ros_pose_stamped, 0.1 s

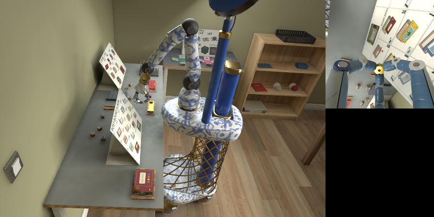R 379 92 201, 21 8 -97, 98 5 21, 14, tips 0 -16 132, 13 7 131, -13 7 131. Base. Camera 67 1292 1060, 10 -80 -59, -98 -17 7
pose: {position: {x: 0.3794, y: 0.0923, z: 0.2008}, orientation: {x: 0.682, y: 0.722, z: 0.100, w: 0.051}}
gripper: {position: 0.0140}
thumb: {thumb_x: 0.0000, thumb_y: -0.0156, thumb_z: 0.1320}
index: {index_x: 0.0131, index_y: 0.0071, index_z: 0.1309}
middle: {middle_x: -0.0127, middle_y: 0.0070, middle_z: 0.1314}
base: {forward: 0.0000, left: 0.0000, turn_left: 0.000}

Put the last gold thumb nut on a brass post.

pose: {position: {x: 0.3667, y: 0.1461, z: 0.1944}, orientation: {x: 0.622, y: 0.773, z: 0.123, w: 0.019}}
gripper: {position: 0.0000}
thumb: {thumb_x: 0.0000, thumb_y: -0.0098, thumb_z: 0.1288}
index: {index_x: 0.0071, index_y: 0.0025, index_z: 0.1263}
middle: {middle_x: -0.0060, middle_y: 0.0026, middle_z: 0.1269}
